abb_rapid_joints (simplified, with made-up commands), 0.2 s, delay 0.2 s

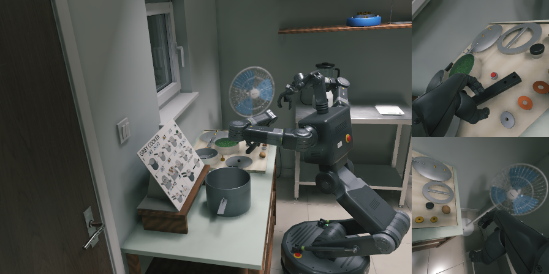R joints 141 64 -99 123 85 -88 64, 459 -262 204, 0 0 -100, 99 -12 0, 63, tips 15 7 124, 24 86 125, 7 86 125, -10 41 65, -21 39 59. L joints 109 31 -92 125 62 -102 110, 461 89 54, 0 0 -100, -95 -32 0, 37, tips 15 -21 125, 24 -73 125, 6 -73 125, -10 -40 66, -22 -39 60. Torso joints 157. Base. Camera -696 1638 911, 66 -65 -38, -72 -69 -7
T_ROB_R: MoveAbsJ [140.9,64.2,-98.6,122.9,85.1,-87.8,64.5], v10, fine, tool0;
T_ROB_R: g_MoveTo 63.3;
T_ROB_R: Set_thumb [14.6,7.5,124.0];
T_ROB_R: Set_index [23.6,85.7,125.3];
T_ROB_R: Set_middle [6.5,85.9,125.2];
T_ROB_R: Set_ring [-9.7,40.7,65.4];
T_ROB_R: Set_little [-21.1,38.9,59.3];
T_ROB_L: MoveAbsJ [109.1,30.7,-92.2,125.0,61.5,-101.5,109.6], v10, fine, tool0;
T_ROB_L: g_MoveTo 37.3;
T_ROB_L: Set_thumb [15.2,-20.6,124.5];
T_ROB_L: Set_index [23.5,-73.1,125.2];
T_ROB_L: Set_middle [6.0,-72.8,125.3];
T_ROB_L: Set_ring [-10.1,-40.0,66.2];
T_ROB_L: Set_little [-21.7,-39.0,59.7];
Set_torso [156.7];
Set_base [0.0,0.0,0.0];

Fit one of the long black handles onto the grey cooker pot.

T_ROB_R: g_MoveTo 63.2;
T_ROB_R: Set_thumb [14.7,7.7,124.0];
T_ROB_R: Set_index [23.5,85.8,125.3];
T_ROB_R: Set_middle [6.5,86.3,125.2];
T_ROB_R: Set_ring [-9.7,40.7,65.3];
T_ROB_R: Set_little [-20.9,38.9,59.4];
T_ROB_L: MoveAbsJ [108.7,30.0,-92.4,121.5,60.3,-99.0,105.5], v100, fine, tool0;
T_ROB_L: g_MoveTo 37.8;
T_ROB_L: Set_thumb [15.3,-20.4,124.6];
T_ROB_L: Set_index [23.5,-73.2,125.2];
T_ROB_L: Set_middle [6.0,-73.0,125.3];
T_ROB_L: Set_ring [-10.2,-40.0,65.4];
T_ROB_L: Set_little [-21.5,-39.1,59.8];
Set_base [0.0,0.1,0.0];
